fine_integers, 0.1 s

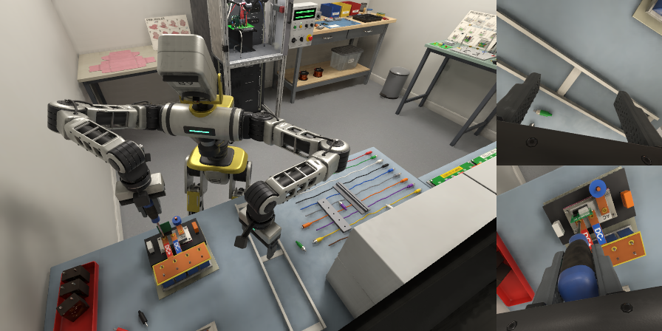R 432 -54 235, 0 0 -100, -45 89 0, 29. L 450 260 168, 0 0 -100, -62 -79 0, 86. Base. Camera 795 281 807, -72 -10 -69, -15 99 0
43220,-5372,23495,-7239,30570,-21,2902,44992,26029,16756,29655,-10246,19,8598,0,0,0

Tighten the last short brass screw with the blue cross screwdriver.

43304,-5315,23398,783,31409,-21,39,45008,26034,16751,29654,-10246,20,8598,1,0,0
